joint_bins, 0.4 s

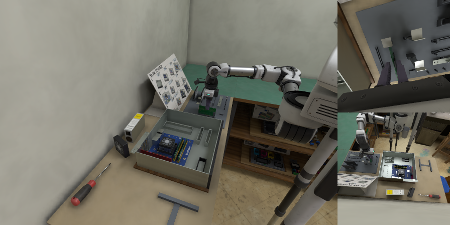R joints 76 96 -84 116 -82 93 19, 659 -130 70, 0 0 -100, 37 -93 0, 16. Torso joints 557. Base. Camera 228 666 623, 56 -61 -56, -73 -68 0

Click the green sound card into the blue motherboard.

128 127 126 128 126 127 128 0 128 128 128 128
